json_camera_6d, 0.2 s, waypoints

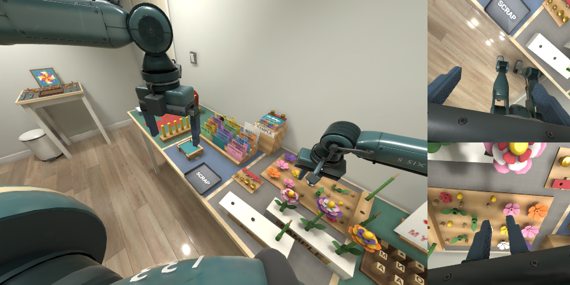R 318 123 489, 12 64 76, -86 -31 40, 24. L -99 -17 360, 0 79 62, 94 21 -26, 110. Base. Camera 550, 0 -79 -62
{"right": {"position": [0.318, 0.123, 0.489], "rotation": [-0.489, 0.701, -0.519, -0.864, -0.308, 0.399], "gripper": 0.024}, "left": {"position": [-0.099, -0.017, 0.360], "rotation": [0.337, -0.583, 0.739, 0.942, 0.208, -0.265], "gripper": 0.110}, "base": [0.000, 0.000, 0.000]}

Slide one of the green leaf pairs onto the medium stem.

{"right": {"position": [0.359, 0.145, 0.517], "rotation": [-0.565, 0.701, -0.435, -0.806, -0.357, 0.472], "gripper": 0.024}, "left": {"position": [-0.099, -0.017, 0.360], "rotation": [0.337, -0.583, 0.739, 0.942, 0.208, -0.265], "gripper": 0.110}, "base": [0.000, 0.000, 0.000]}
